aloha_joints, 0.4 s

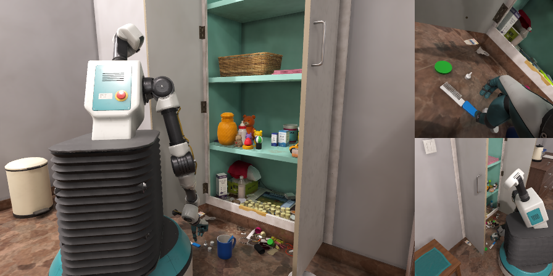R joints 12 13 56 120 12 -84, 289 -326 53, 3 -1 -100, 85 -53 3, 37, tips 15 20 124, 23 72 126, 6 73 125, -10 40 66, -22 39 59. Torso joints 15. Camera -1030 -253 860, 98 -10 -19, -11 -99 -2
[0.205, 0.230, 0.972, 2.092, 0.213, -1.462, 0.39, 0.015, 0.020, 0.124, 0.023, 0.072, 0.126, 0.006, 0.073, 0.125, -0.010, 0.040, 0.066, -0.022, 0.039, 0.059, 0.015]

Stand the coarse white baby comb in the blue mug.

[0.350, 0.176, 0.719, 1.818, 0.226, -1.174, 0.37, 0.015, 0.021, 0.124, 0.023, 0.072, 0.125, 0.006, 0.072, 0.125, -0.010, 0.040, 0.066, -0.021, 0.039, 0.059, 0.015]
